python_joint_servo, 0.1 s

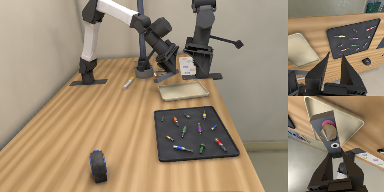R joints 68 19 95 31 73 -59, 227 147 90, -6 61 -79, -75 -55 -37, 29. L joints 6 4 95 66 78 -98, 422 273 152, 24 -23 -94, 93 -22 29, 38. Camera 1298 145 466, -91 -11 -41, -8 99 -9
right.servo_j([1.187, 0.335, 1.664, 0.538, 1.279, -1.031])
right.gripper.move(0.029)
left.servo_j([0.098, 0.071, 1.652, 1.144, 1.367, -1.702])
left.gripper.move(0.038)

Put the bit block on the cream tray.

right.servo_j([1.202, 0.482, 1.469, 0.622, 1.336, -0.820])
right.gripper.move(0.025)
left.servo_j([0.045, 0.042, 1.661, 1.091, 1.484, -1.709])
left.gripper.move(0.037)
